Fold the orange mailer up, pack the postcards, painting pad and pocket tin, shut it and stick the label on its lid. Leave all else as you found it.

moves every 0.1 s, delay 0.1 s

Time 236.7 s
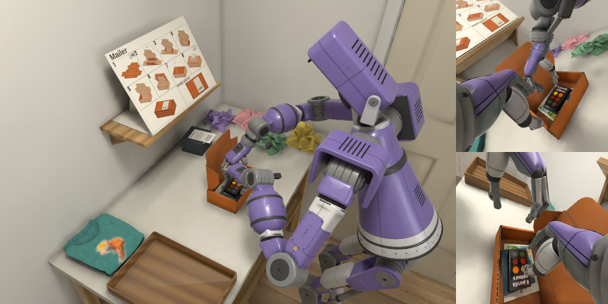C539 R509746512499600499412498453040t515520625i521574625m504574625r487575622e596696559 L510734487486596524548528417061t515491625i521416625m504415625r488415622e541719385

R528488527498513506500t500490500i500510500m500510500r500510500 L513507518498501498500
R536485535498516507500 L518507523498502499500
R535485534498516507500 L518507523498502499500
R534485532498515507500 L517508522498501499500
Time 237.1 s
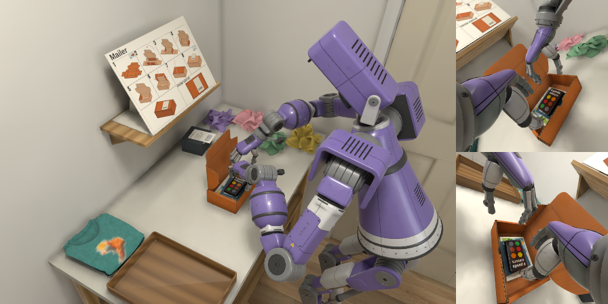C539 R520741523490599498405490469058t515511625i521584625m504583625r487584622e610697567 L515737494488597521547525415061t515491625i521416625m504415625r488415622e541723392

R532486533498516506500 L515509521498501499500
R525490533498516504500 L512509518498501499500
R515495532498516502500 L507509514498501499500
R504501532499516499500 L500510509
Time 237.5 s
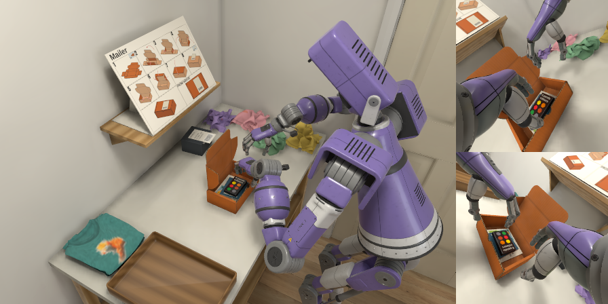C539 R531735537481598498402481492059t515510625i521584625m504584625r487585621e630697572 L521741502490598519546521414061t515491625i521416625m504415625r488415622e542728403

R495504532500516496500 L495510505
R491507533500517494500e490498500 L493511504
R490506533500517494500e487498500 L493512504
R487506529500515495500e484500498 L494515503
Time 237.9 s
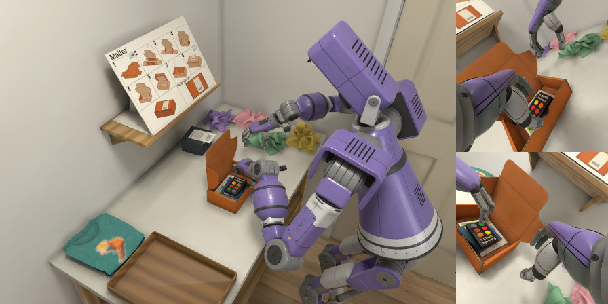C539 R530737550487599501402487516059t515510625i521584625m504584625r487585621e631697573 L519745505490598518546521414061t515491625i521416625m504415625r488415622e543729405

R484507525500513496500e481502496 L495521503
R476507515500508498500 L497531502
R473507504 L500538500
R477504492 L500532499
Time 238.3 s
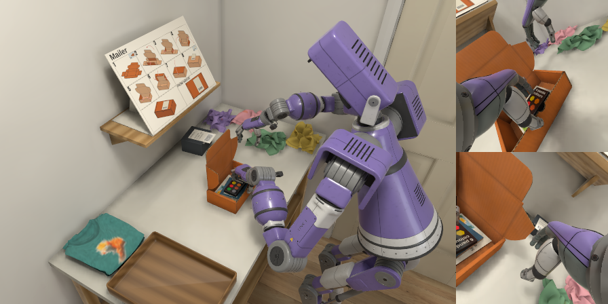C539 R522740559492600502405492531059t515510625i521584625m504584625r487585621e624697571 L518756506490598518546520414061t515491625i521416625m504415625r488415622e545730405

R487501484 L500520499
R494500487 L500509500
L501507499m500500501
hold
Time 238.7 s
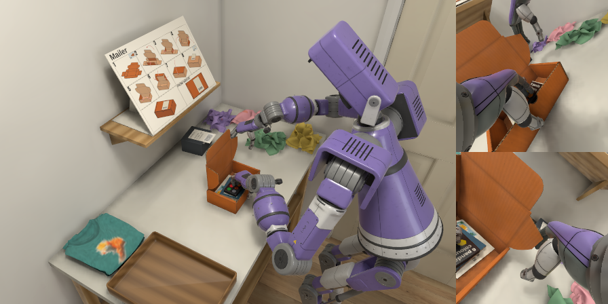C539 R517741554492600503405491531059t515510625i521584625m504584625r487585621e616699568 L517761506489597520546522414061t515491625i521415625m504415624r488415622e548732403

hold
R508501494500499501500 Li501501500
R516502487501499502500 Lm500501502
R519502483502499504500
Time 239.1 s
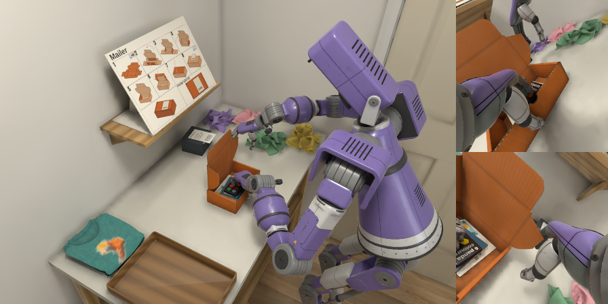C539 R519741553491600503405490530060t515510625i521584625m504584625r487585621e617699568 L517761506489597520546523414061t515491625i521415625m504415624r488415622e549732403

R516501482502500506500
R512500479502500508500e515509499
R509499477503500510500e512510497
R503498475503499511500i501496500
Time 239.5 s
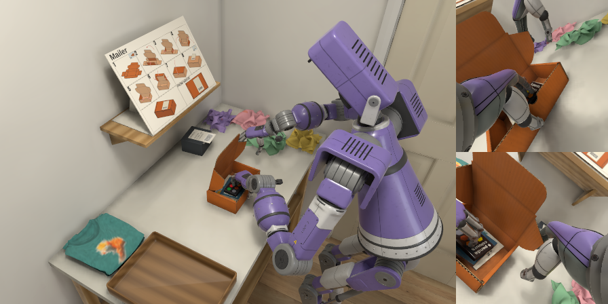C539 R525741545481598506407480530061t515510625i520587625m504584625r487585621e625703568 L518761506489597520546523414060t515491625i522416625m504415625r488415622e549732403

R498497474503499512500 Lm501501502
R491497474504499512500
R486497477504499512500i502498500
R482498481504500512500 Lm500500502
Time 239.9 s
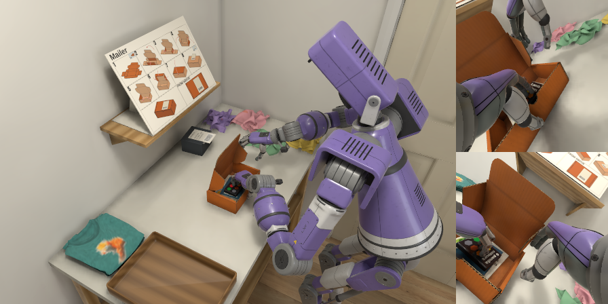C539 R523740536465593511411464529059t515509625i520583625m504584625r487585621e627710565 L517761506488597520546523414060t515491625i522416625m504416625r488415622e549732403

R479500488504502510500i502500500
R476501493504504509500i502502501
R475501497503504508500
R474502500503505507500i501504500e482508486
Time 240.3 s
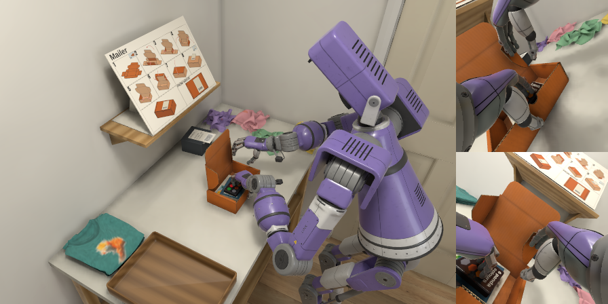C539 R514739532453587517419450530058t515509625i522581626m504584625r487585621e622716557 L518761506488597520546523414060t515491625i522416625m504415625r488415622e549732403

R479502502502504505500
R498500498500498500500i500504500
R520497494499491495500i499503500m500501501
R532496492498487492500m500502501 Lm500501502
